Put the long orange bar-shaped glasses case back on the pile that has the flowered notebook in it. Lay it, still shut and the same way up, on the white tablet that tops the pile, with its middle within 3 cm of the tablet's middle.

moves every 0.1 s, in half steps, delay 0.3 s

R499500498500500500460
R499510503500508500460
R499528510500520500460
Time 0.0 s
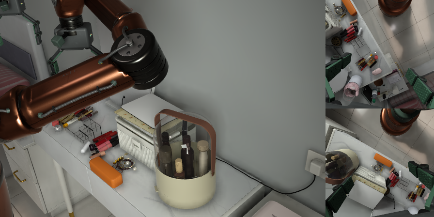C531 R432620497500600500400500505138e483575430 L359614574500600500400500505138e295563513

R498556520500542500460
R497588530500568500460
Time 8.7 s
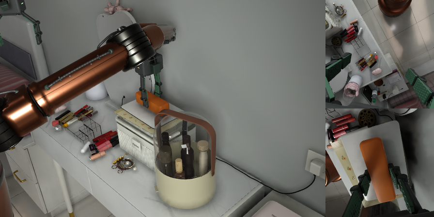C531 R479672558500600500577500563049e474585473 L359614574500600500400500505138e295563513

R500502500
hold
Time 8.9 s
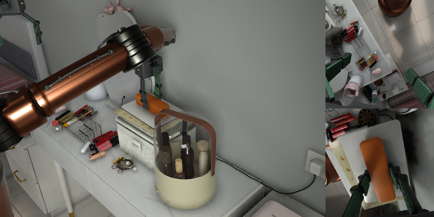C531 R479674558500600500577500563049e474585474 L359614574500600500400500505138e295563513

hold
R500500500500500500540
R500498500500500500540
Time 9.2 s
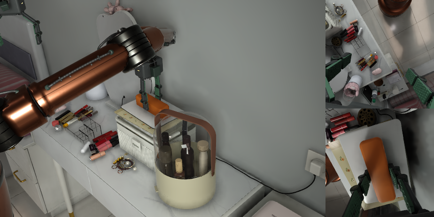C531 R479675558500600500577500563049e474586474 L359614574500600500400500505138e295563513

R500498500500500500540
R499492498502500499540
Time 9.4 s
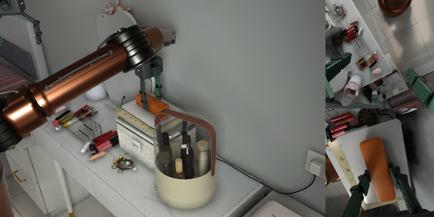C531 R479675558500600500577500563049e474586474 L359614574500600500400500505138e295563513

R499482498502500499540
R499468498502500499540
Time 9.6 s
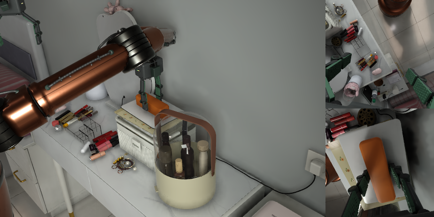C531 R479675558500600500577500563060e474586474 L359614574500600500400500505138e295563513

R497438499500500500540
R495408496500500500540
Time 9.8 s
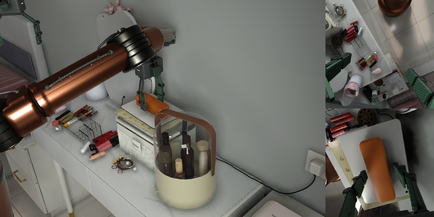C531 R479674558500600500577500563077e474586474 L359614574500600500400500505138e295563513

R485388488500500500539
R476386477e500452469
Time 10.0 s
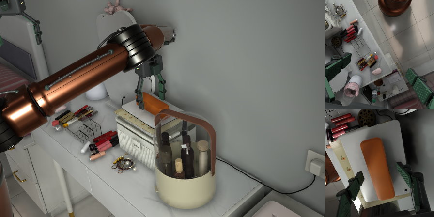C531 R479672558500600500577499563095e474585473 L359614574500600500400500505138e295563513

R474404474
R478430476
